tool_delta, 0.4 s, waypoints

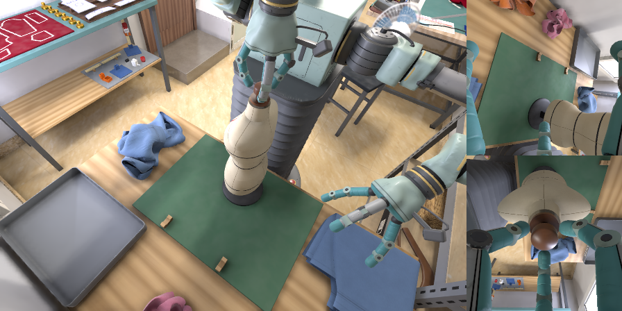R 78 307 397, 0 100 0, -89 0 -45, 42, tips 0 -29 146, 26 15 147, -25 15 146. L 255 459 153, -71 64 -31, -58 -77 -25, 142, tips 0 88 143, 76 -43 144, -76 -43 144. Base. Camera 767, 5 82 58, 100 -6 0

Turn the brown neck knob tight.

R500500501500500397500t500500500i499500500m500500500 L500500500t500500501i501499500m500500500 B500500500
